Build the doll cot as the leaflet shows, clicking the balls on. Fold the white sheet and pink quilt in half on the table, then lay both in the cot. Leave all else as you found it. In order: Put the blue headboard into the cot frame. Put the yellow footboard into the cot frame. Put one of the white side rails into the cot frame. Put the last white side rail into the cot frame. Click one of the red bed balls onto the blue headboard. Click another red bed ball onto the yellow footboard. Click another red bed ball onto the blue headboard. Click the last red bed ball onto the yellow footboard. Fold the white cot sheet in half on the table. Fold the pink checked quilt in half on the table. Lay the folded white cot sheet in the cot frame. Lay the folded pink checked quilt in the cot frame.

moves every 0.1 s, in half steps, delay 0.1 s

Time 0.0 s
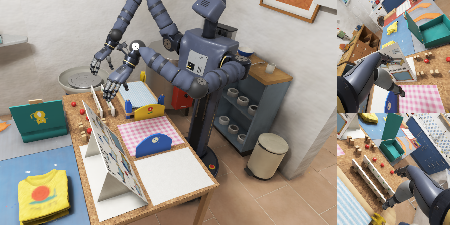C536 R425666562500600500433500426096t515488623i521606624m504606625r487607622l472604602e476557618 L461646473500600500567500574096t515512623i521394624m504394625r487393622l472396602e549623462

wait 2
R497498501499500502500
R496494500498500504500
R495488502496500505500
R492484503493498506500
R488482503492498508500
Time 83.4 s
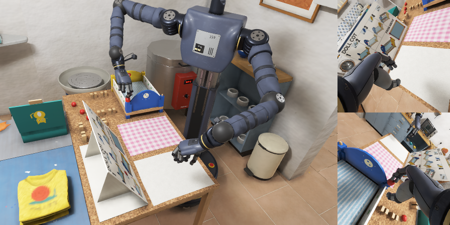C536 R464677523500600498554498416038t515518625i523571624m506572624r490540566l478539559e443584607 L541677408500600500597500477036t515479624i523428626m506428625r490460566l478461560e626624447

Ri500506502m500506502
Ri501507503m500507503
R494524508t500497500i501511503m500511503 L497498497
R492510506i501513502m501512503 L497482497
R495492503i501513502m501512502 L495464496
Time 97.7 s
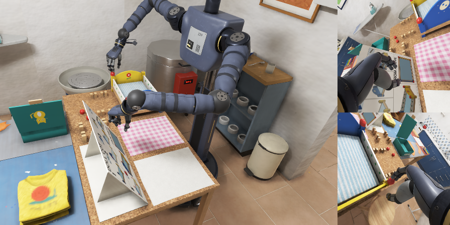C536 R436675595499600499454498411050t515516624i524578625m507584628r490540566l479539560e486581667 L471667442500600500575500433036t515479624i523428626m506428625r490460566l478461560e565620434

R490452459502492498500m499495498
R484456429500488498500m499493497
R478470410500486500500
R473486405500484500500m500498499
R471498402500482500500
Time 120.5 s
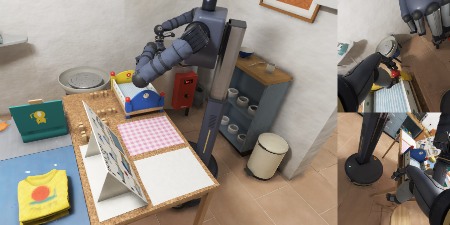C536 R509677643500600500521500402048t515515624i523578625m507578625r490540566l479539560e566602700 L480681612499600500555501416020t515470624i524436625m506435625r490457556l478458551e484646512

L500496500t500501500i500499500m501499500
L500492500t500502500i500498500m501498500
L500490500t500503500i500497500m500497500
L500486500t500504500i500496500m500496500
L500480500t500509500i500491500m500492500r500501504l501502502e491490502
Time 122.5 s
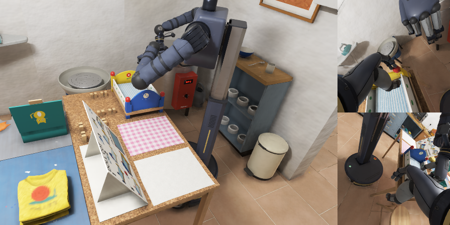C536 R510677643500600500521500402048t515515624i523578625m507578625r490540566l479539560e565602700 L483677607498600503555504416040t514481624i523427625m506427624r490460566l479461560e484645507

R498484501 L501512494i501492501m500492502
R498464501 L501494494i501492501m500491502
R498440501 L499476498i501493501m500493502
R500422500 L500458503i500498501m500497501
R503426498 L501444502i500502500m500502500
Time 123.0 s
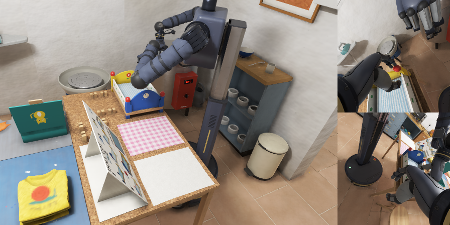C536 R509670643500600500521500402048t515515624i523578625m507578625r490540566l479539560e567600701 L483675606499600501555501416051t515484624i524419626m506418626r490460566l479461560e483645508

R503446498 L502432499m500503499e475472520
R502470499e501486502 L499426498i500503499m500503499e473468521
L500430500e478468523
L500438500
R500502500 L500450500
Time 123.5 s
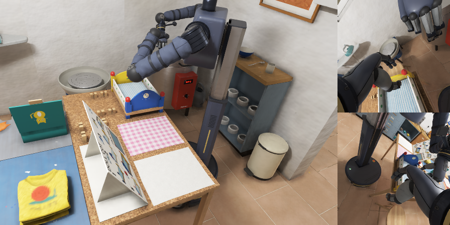C536 R510657643500600500521500402048t515515624i523578625m507578625r490540566l479539560e569595701 L484657606499600500555501416048t515485624i524422625m506421626r490460566l479461560e477637513

L500470500
hold
hold
hold
B498500500
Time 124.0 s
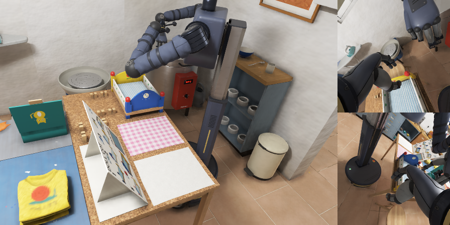C536 R510657643500600500521500402048t515515624i523578625m507578625r490540566l479539560e569595701 L484649607500600500555500416048t515485624i524422625m506421626r490460566l479461560e475634515

B488500500
B473500499
B460500499
B451500499
B445500500
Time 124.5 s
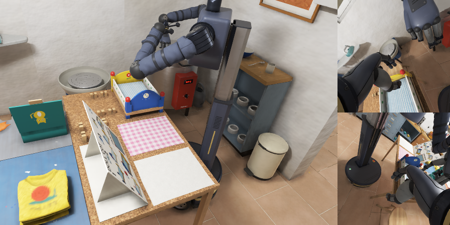C536 R519658641501600500521500402048t515515624i523578625m507578625r490540566l479539560e580596699 L493650605500600500555500416048t515485624i524422625m506421626r490460566l479461560e486634513

B445500500
B451500500
B461500500
B474500500
hold
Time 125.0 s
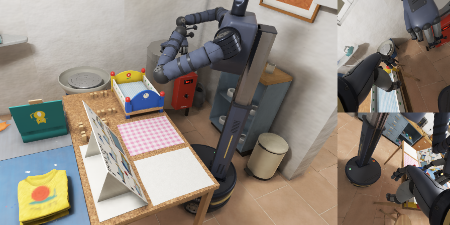C536 R547657634499600500521500402048t515515624i523578625m507578625r490540566l479539560e606595692 L521649597499600500555501416048t515485624i524422625m506421626r490460566l479461560e512634506

B499500504
B501500513
B500500523
B500500532
B500500540
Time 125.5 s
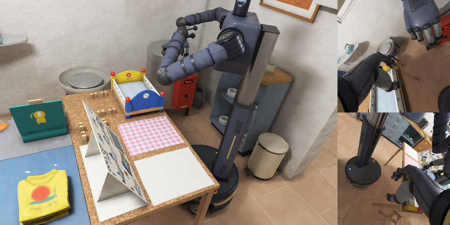C536 R546658631500600500525500403048t515515624i523578625m507578625r490540566l479539560e604595691 L521650594500600500558500418048t515485624i524422625m506421626r490460566l479461560e516634502

L500498497 B500500548
R494500499 B500500555
L496502498 B500500561
R499500498 B500500566
B500500571
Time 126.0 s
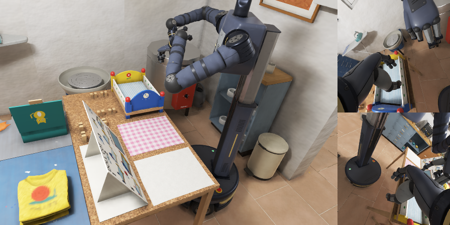C536 R532657617500600500543500410048t515515624i523578625m507578625r490540566l479539560e577596687 L514650575500600500572500431048t515485624i524422625m506421626r490460566l479461560e527634484

B500500575
B500500578
R499500498 B500500580
B500500580
R502500498500498500500 B500500580
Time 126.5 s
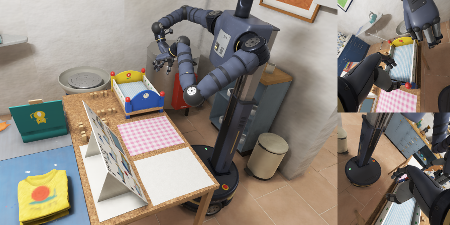C536 R516657590500600500567500426048t515515624i523578625m507578625r490540566l479539560e539596670 L512650546500600500589500454048t515485624i524422625m506421626r490460566l479461560e550634462

R502498500 B500500579
B500500576
B500500572
B500500567
B500500562
